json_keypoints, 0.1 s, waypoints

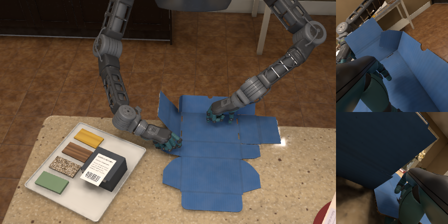R 603 -52 14, 12 42 -90, 24 87 44, 30, tips 16 16 107, 16 78 107, 6 44 74, -10 40 66. L 460 132 32, 0 -1 -100, -3 100 -1, 48, tips 14 -4 125, 15 -91 125, 6 -44 74, -10 -41 66. Base. Camera 1453 26 1150, -67 -7 -74, -8 100 -2
{"right": {"points": [588.0, -102.6, 121.7, 596.5, -73.8, 2.9, 608.7, -30.6, 24.7], "thumb": [15.9, 15.8, 106.9], "index": [16.0, 77.7, 107.4], "middle": [5.8, 43.8, 74.2], "ring": [-9.8, 39.7, 65.8]}, "left": {"points": [460.1, 132.5, 151.8, 459.4, 165.8, 31.6, 461.3, 97.5, 32.0], "thumb": [14.2, -3.6, 124.7], "index": [15.2, -90.6, 125.2], "middle": [6.1, -43.5, 74.3], "ring": [-10.1, -40.5, 65.8]}, "base": [0.0, 0.0, 0.000]}

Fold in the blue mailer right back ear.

{"right": {"points": [586.9, -103.0, 120.4, 595.5, -73.4, 1.8, 607.6, -30.7, 23.7], "thumb": [15.6, 16.0, 106.7], "index": [15.4, 77.5, 107.5], "middle": [5.8, 43.3, 73.3], "ring": [-9.8, 40.1, 65.8]}, "left": {"points": [486.0, 129.4, 139.8, 485.5, 162.7, 19.6, 487.3, 94.7, 20.0], "thumb": [14.8, -3.5, 124.6], "index": [15.4, -90.6, 125.2], "middle": [6.1, -43.6, 74.7], "ring": [-10.1, -40.5, 65.0]}, "base": [0.2, 0.0, 0.000]}
